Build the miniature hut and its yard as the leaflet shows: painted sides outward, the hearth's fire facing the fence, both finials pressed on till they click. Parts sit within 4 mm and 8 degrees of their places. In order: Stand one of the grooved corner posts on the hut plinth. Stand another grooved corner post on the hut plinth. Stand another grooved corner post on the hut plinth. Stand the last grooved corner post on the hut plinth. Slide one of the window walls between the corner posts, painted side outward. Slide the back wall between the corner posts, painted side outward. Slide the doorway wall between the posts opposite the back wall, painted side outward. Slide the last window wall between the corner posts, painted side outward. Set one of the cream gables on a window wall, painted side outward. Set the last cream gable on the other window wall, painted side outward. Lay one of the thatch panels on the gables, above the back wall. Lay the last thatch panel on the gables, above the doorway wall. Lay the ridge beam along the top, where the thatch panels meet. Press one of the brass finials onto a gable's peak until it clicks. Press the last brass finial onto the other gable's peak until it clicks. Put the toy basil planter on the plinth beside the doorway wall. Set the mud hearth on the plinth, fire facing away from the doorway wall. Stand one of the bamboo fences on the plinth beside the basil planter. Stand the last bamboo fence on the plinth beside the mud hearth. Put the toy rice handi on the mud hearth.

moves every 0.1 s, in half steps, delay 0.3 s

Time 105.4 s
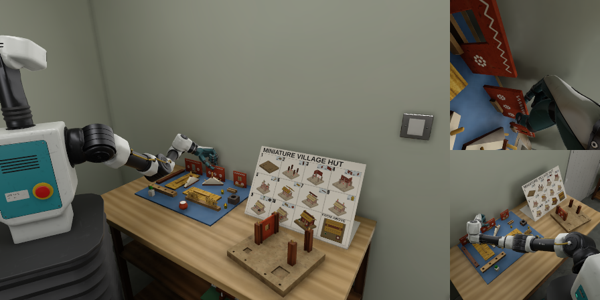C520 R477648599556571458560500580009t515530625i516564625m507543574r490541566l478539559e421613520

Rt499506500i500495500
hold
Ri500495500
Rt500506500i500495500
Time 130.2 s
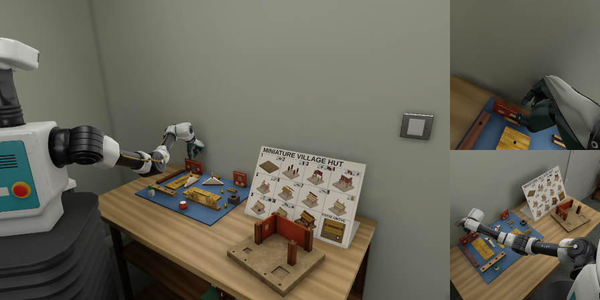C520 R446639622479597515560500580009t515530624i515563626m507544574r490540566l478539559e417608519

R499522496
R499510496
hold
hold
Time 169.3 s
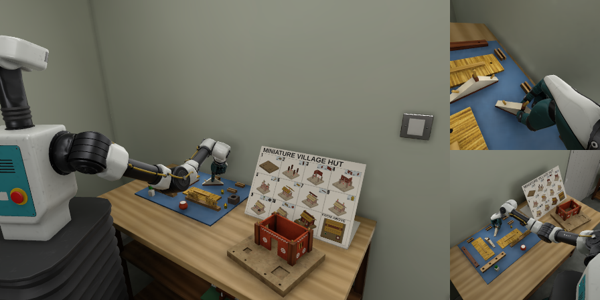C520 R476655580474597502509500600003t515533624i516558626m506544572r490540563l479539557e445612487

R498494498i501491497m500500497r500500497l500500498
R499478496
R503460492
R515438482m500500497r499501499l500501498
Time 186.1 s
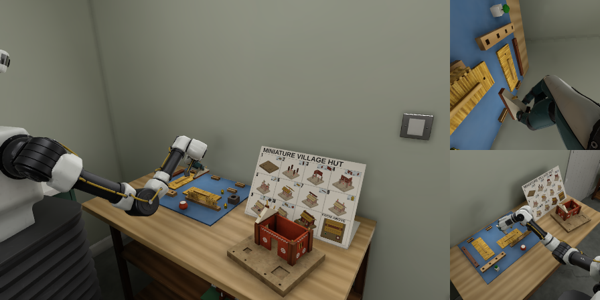C520 R464632562540572557418500557003t515534624i516558626m506545565r490542558l478541553e422620462

R566448414498502502500
R564448414
R564450414500502502500
R563452418
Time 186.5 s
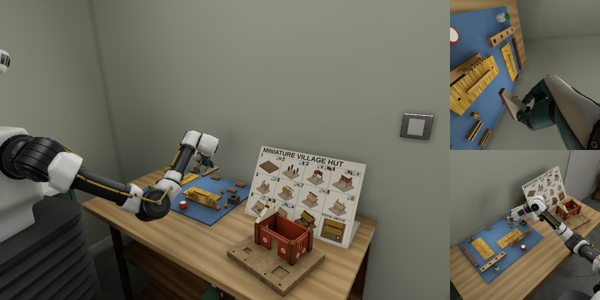C520 R477622545539572557418499558003t515534624i516558626m506545565r490542558l478541553e436613446

R558458423500500502500
R546464437500500502500
R533474453
R517486473
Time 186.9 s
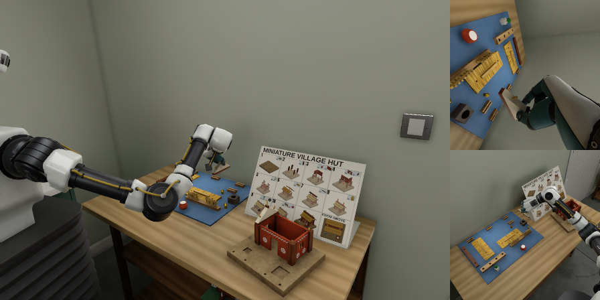C520 R490613528539573556419499559003t515534624i516558626m506545565r490542558l478541553e447601429

R506492489
hold
hold
hold
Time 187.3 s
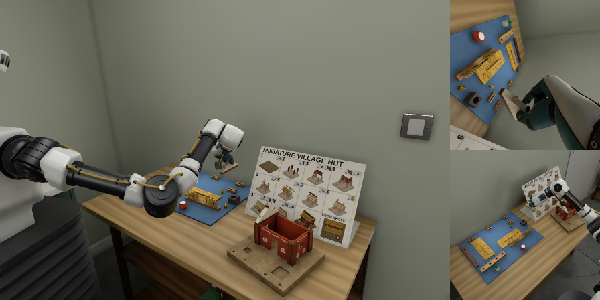C520 R498608519539573556419498559003t515534624i516558626m506545565r490542558l478541553e450593422

hold
B499495495
B498487486
R501498494 B496478477
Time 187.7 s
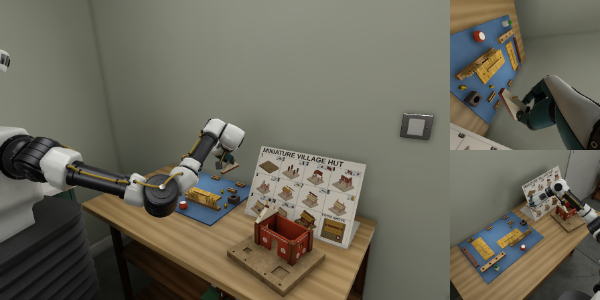C520 R498608518539574556419498559003t515534624i516558626m506545565r490542558l478541553e450592422

B495470469
B493464463
B492461459
B492459457
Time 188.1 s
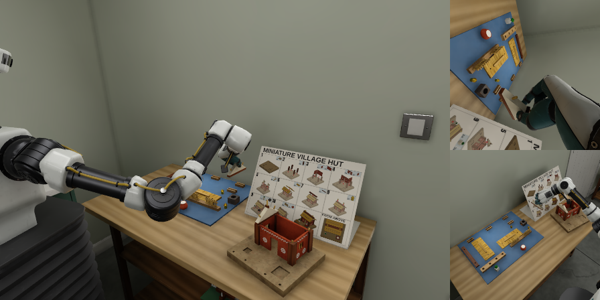C520 R507608507541574554422498563003t515534624i516558626m506545565r490542558l478541553e454592415

B493461458
B493465462
B494470469
B496477476
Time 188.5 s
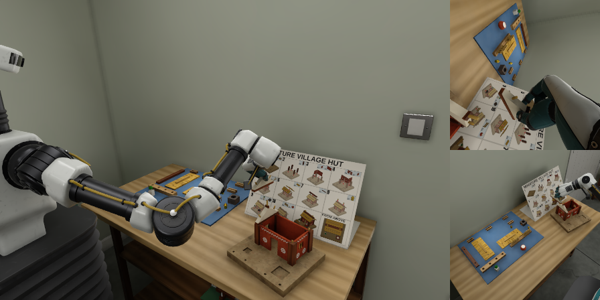C520 R530609474548574548430498572003t515534624i516558626m506545565r490542558l478541553e464592390

B498486485
hold
R495494505498502500500
hold
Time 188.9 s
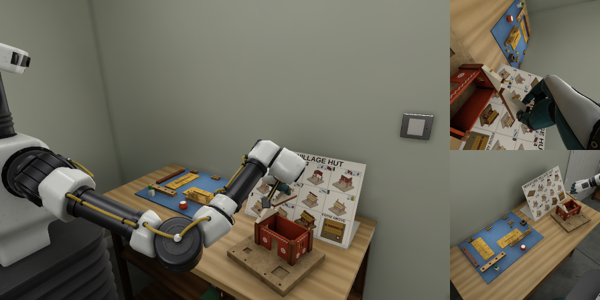C520 R542609450552573544437498577003t515534624i516558626m506545565r490542558l478541553e471592370

hold
R501500494
hold
hold
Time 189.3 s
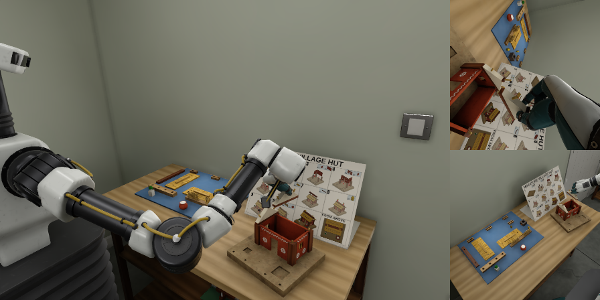C520 R542608450552574543438499578003t515534624i516558626m506545565r490542558l478541553e471593369

hold
R504506490500498498500
R514520476502496498500
R526542458503494496500
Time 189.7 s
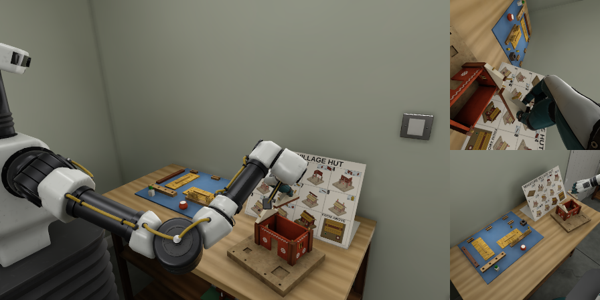C520 R543609449552574543438498578003t515534624i516558626m506545565r490542558l478541553e471592369

R531556449503492496500
R531562451503492496500
R525556462502494498500
R515544474500496498500
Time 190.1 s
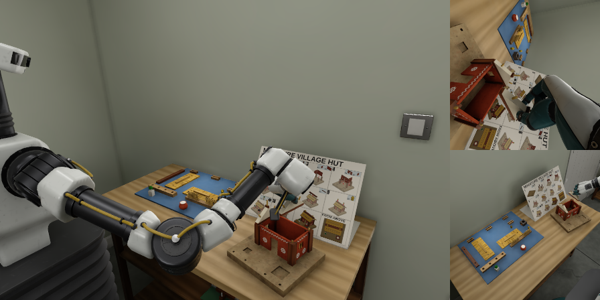C520 R547615444552572545435498576003t515534624i516558626m506545565r490542558l478541553e471592368

R504528487
R497514495
hold
hold
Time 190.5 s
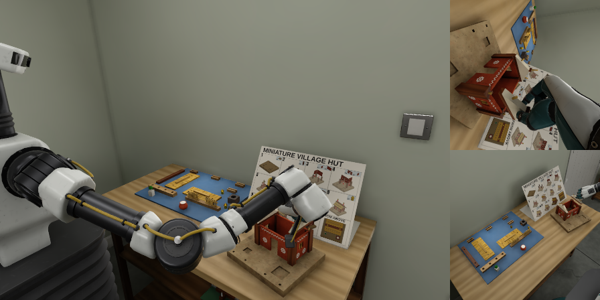C520 R552626437551571549432498573003t515534624i516558626m506545565r490542558l478541553e471594370

hold
R498504498
R498510498
R498508500502500498500
hold
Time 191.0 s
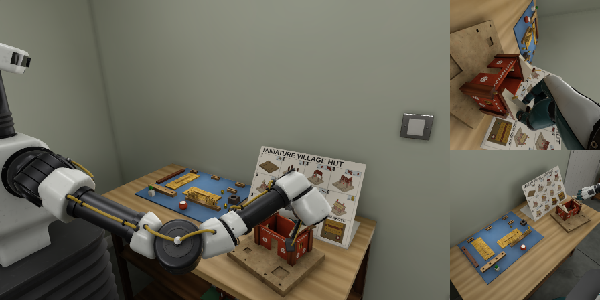C520 R552627437551571548432498574003t515534624i516558626m506545565r490542558l478541553e471594370

hold
hold
hold
hold
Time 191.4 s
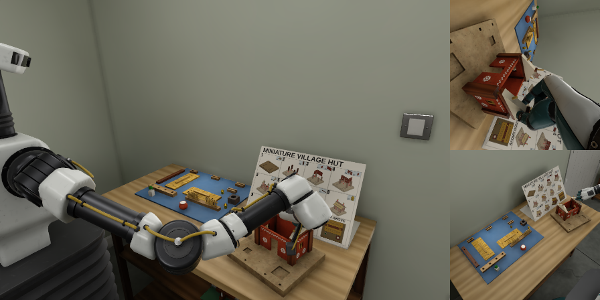C520 R552629436551570549432498573003t515534624i516558626m506545565r490542558l478541553e471595371

R494496499
R494498499498502500500
R494502499
R496506499500500500500
R496508499
R496508499
hold
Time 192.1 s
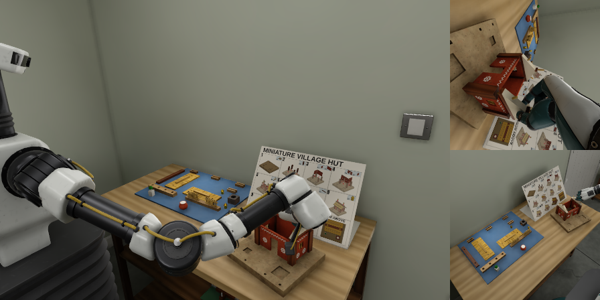C520 R552630436552571548433499574003t515534624i516558626m506545565r490542558l478541553e470595370

hold
hold
hold
hold
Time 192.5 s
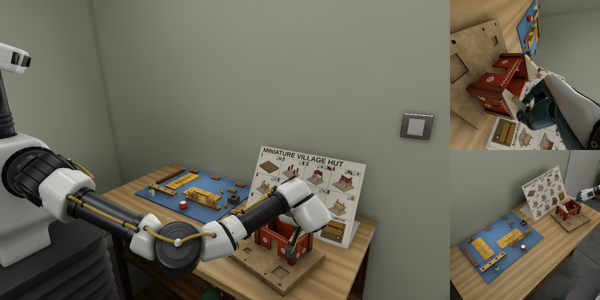C520 R552632436551571549432498574003t515534624i516558626m506545565r490542558l478541553e470596371

R494498499
hold
hold
R496496499
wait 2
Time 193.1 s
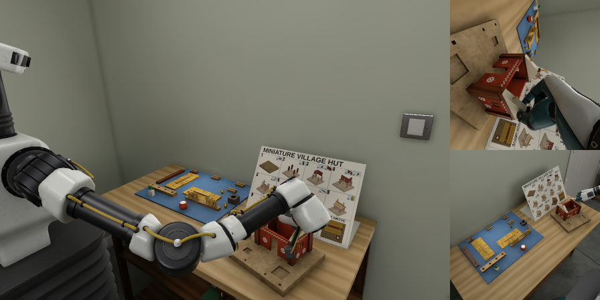C520 R552632436551571549432498574003t515534624i516558626m506545565r490542558l478541553e470596370

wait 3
Rt501504499i501495498
Rt500501500i500499500
Rt500498500i500502500
Rt500496500i499504500
Rt500492499i499509499m500500501r500500501l500500501
Rt500492500m500498504r500499504l500499504
Rt501496500m500499504l500499503
Ri500501500m500497505l500500503
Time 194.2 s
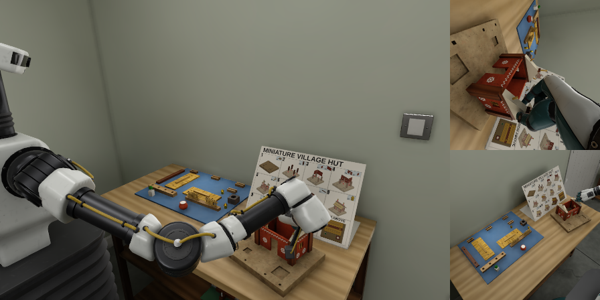C520 R552632436551571549432498574007t515531625i515561626m506545565r490542558l478541553e470596370

Rt500501500m500499504r500500502l500500502
Rt500501500r500500502
Rm500500502l500500502
Rm500501502r500500502
Rl501500501
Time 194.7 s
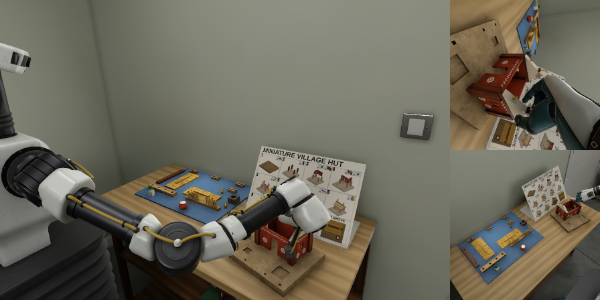C520 R552632436551571549432498574014t515526624i515568625m506542571r490541562l478540557e470596370

R496494499r500500502
R496484499m500501501l501499501
R496468499m500501501r500499501
R496450499
R496438499
R496444499
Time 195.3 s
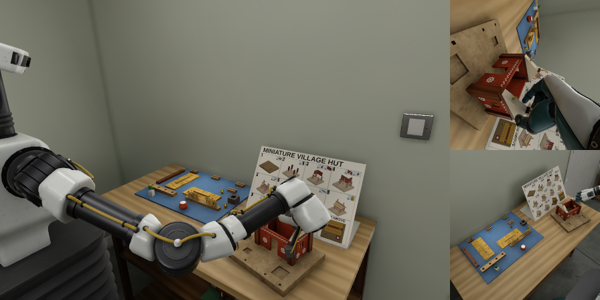C520 R552631436551571549432498574014t515526624i515568625m506543573r490541565l479540559e470596370

R496458499
R496476499
hold
hold
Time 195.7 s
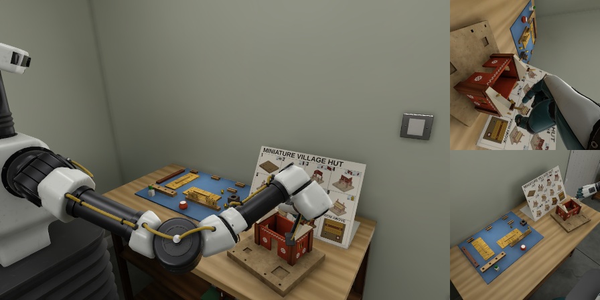C520 R552621436551571549432498574015t515526624i515568625m506543574r491540566l479539559e471592369

hold
Rt500498501i500504501
Rt499487502i499515502
Rt500474501i500528500
Rt500468499i500530498
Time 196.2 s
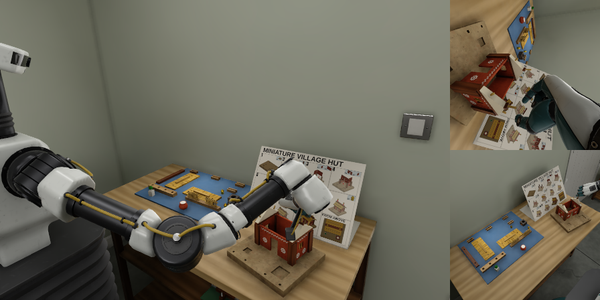C520 R552619436551571549432498574015t515526624i515568625m506543574r491540566l479539559e471591368

Rt501473496i501523496
Rt500485497
hold
hold
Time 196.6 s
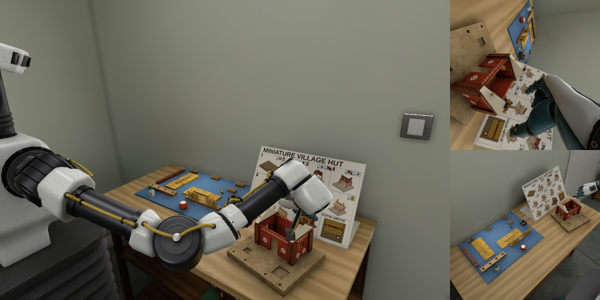C520 R552619436551571549432498574058t515498625i515598626m506544574r491540566l479539559e471591368

Ri500501500
hold
hold
hold
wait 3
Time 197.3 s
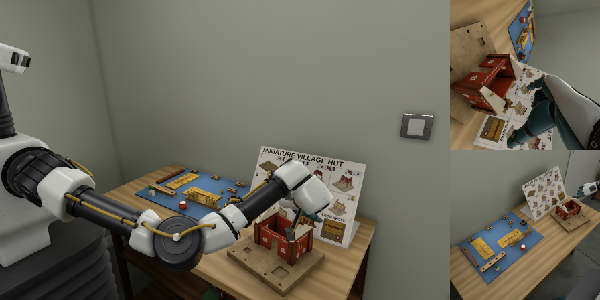C520 R552619436551571549432498574072t515488623i515606624m506544574r491540566l479539559e471591368

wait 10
R495476503500502502500t500506501i500488502
R492454511498504502500t500511501i500482498
R484436532497508506500t500514501i500484497
R474436554494516509500t500511498i500487487
R464450581491524517500t500511492i501488485
R457470596486532520500t501513483i501489487
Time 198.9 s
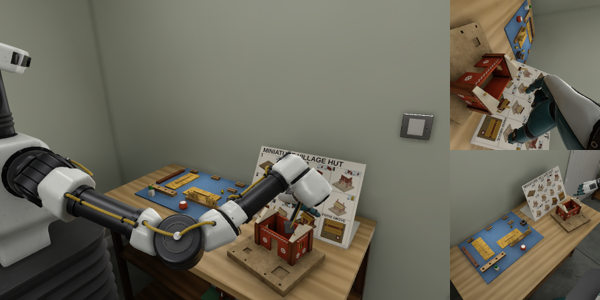C520 R551614438551572547434498575056t515496624i515591624m506544574r491540566l479539559e472590369

R451494607486538522500t501510485i501490494
R449510607486542524500t501511489i501491499
R446526600485544526500t501511496i501495500
R445536594485544526500t501510498i501495500
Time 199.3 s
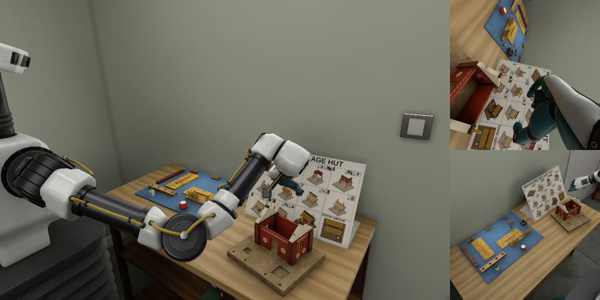C520 R544606453549581533448497585032t516513613i516575608m506544574r491540566l479539559e473595378

R444548588483546526500t499500499i500499499
R444556579483548526500t499499500i500496499m500500497r500501498l500500498
R443564569483548526500t500499500i500499500m500500501r499500500l500500501
R445570559484546524500t501503501m500500501l500500501
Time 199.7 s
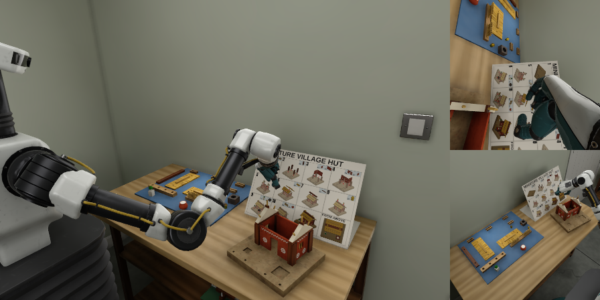C520 R534613473540591511476499597016t517525606i517568608m506544574r491540566l479539559e468606402

R452566542484540522500t501504500l500500501
R461558528487532518500t500502500r500500501
R471544513492524513500t500502499i500497499m500500499r500500499l500500499
R481530507495516507500t500502500i500500501m499500500r501500500l501500500
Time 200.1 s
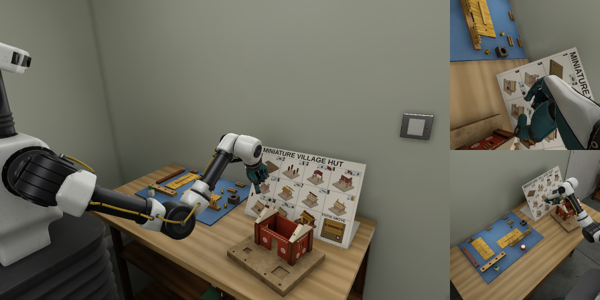C520 R523627485523597490507509599016t517524607i517566607m506544574r490540566l479539560e457613423

R489514502t500502500i500498500m500500499l500500499
Ri500501500m500500501r500500501l500500501
Ri500501500
Ri500501500
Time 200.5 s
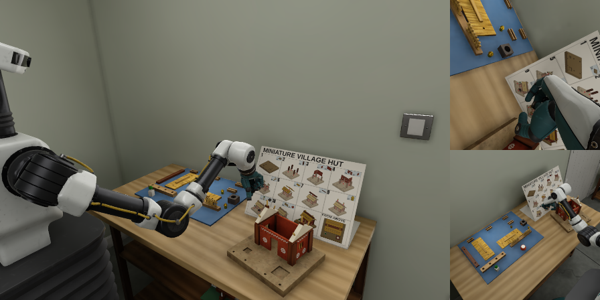C520 R518635488513597482521516596013t517527606i518565608m506543574r490540565l479539559e451615429

Rl501500500
hold
hold
R498494498
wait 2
R498496500
hold
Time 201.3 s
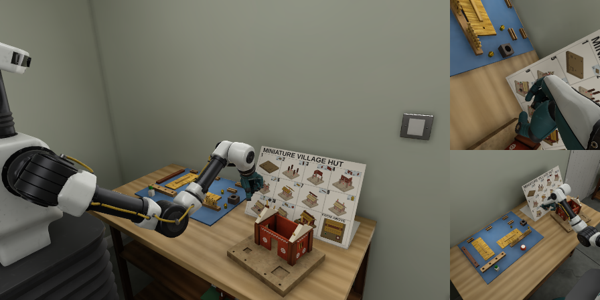C520 R518636488513597481521516596012t517528606i518566608m506543574r490540566l479539560e451615430

hold
B500499503
B499498514
B499495528
B499493542
B498491554
B498489563
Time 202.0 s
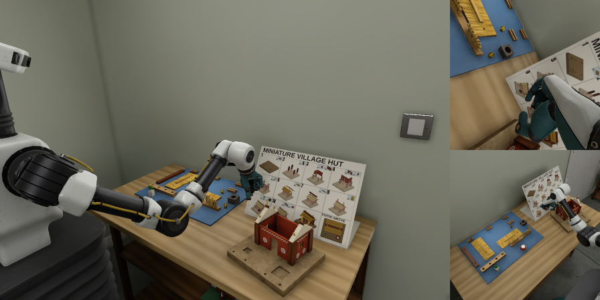C520 R517636490513597482520516597012t517528606i518566608m506543574r490540566l479539560e451615431

B498487570
B498487573
B498487573
B498488570
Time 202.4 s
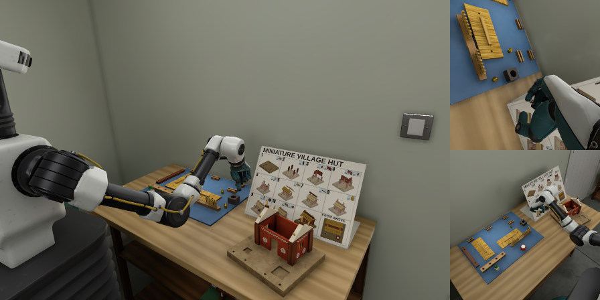C520 R506636511516597484504516599012t517528606i518566608m506543574r490540566l479539560e450615442

B498489563
B498491552
B499493540
B499496527
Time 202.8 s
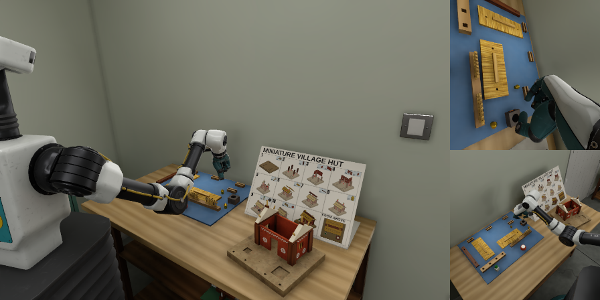C520 R486636537519597488483516597012t517528606i518566608m506543574r490540566l479539560e446615458

B500498512
hold
hold
hold
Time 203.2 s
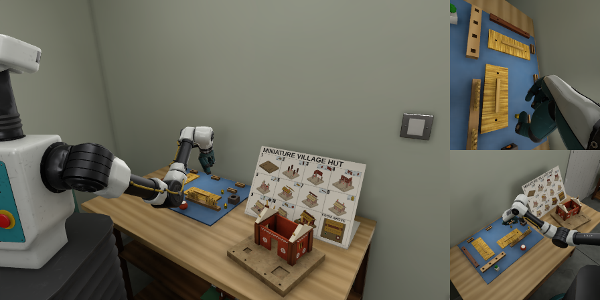C520 R472636550520597490471516594012t517528606i518566608m506543574r490540566l479539560e442615467

R496502499502512500500
R492510499504526501500
R486522500506544499500
R484534501510558500500
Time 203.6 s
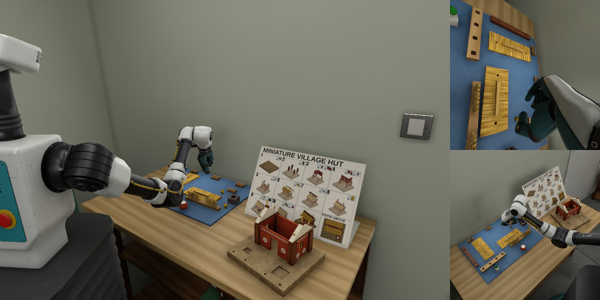C520 R471636551520597490471516594012t517528606i518566608m506543574r490540566l479539560e442615467

R481542503512566500500
R483546503512570500500
R483550503510570500500
R484550501510568500500
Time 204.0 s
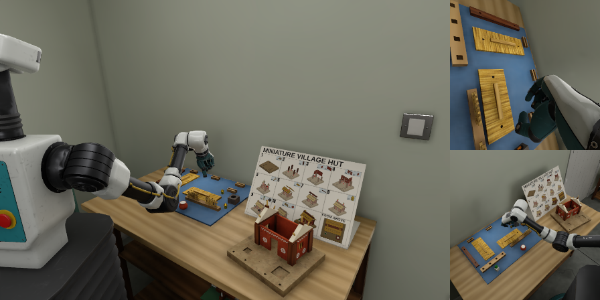C520 R469640551517598489497512599012t517528606i518566608m506543574r490540566l479539560e437620465

R486546500508556499500
R488538500506544499500
R492532501504528499500
R494526499502514498500
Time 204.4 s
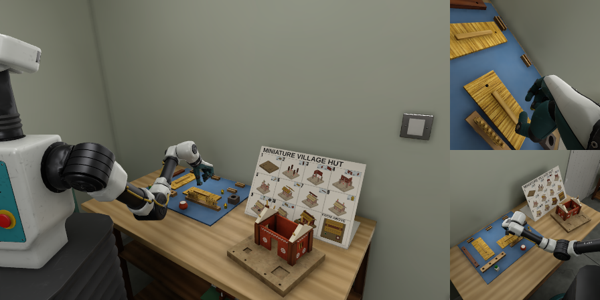C520 R466651552511599489543505590012t517528606i518566608m506543574r490540566l479539560e427625463

R498514498
hold
hold
hold
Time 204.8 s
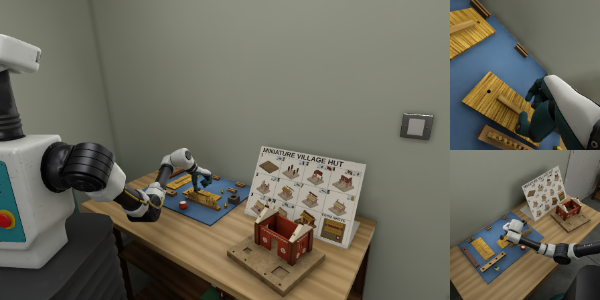C520 R464658553509599490562502578012t517528606i518566608m506543574r490540566l479539560e423626463

hold
hold
R496496499
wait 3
R498508500500502500500
R498520500
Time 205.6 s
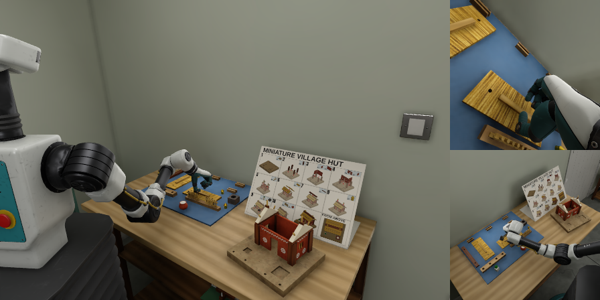C520 R464659553509599490562502578012t517528606i518566608m506543574r490540566l479539560e422627463

R498524498
R498520498
hold
hold
hold
